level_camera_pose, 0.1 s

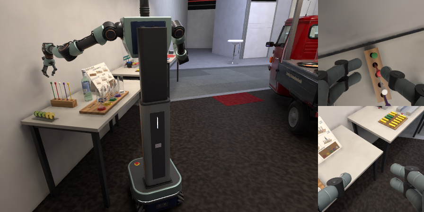R -7 132 1985, -40 64 65, 86 0 52, 57, tips 0 -38 145, 12 37 146, -12 36 146. L -925 344 1585, -27 95 16, 52 0 86, 27, tips 0 23 145, 12 -21 146, -12 -22 146. Base. Camera 1430, -1 38 93, 100 2 0
R498533746460564565586500552057t500500500i500500500m500500500 L269586646473595516552500586027t500500500i500500500m500500500 B500500500

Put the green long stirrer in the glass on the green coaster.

R498533746460564565586500552058 L269586646473595516552500586028 B501500492
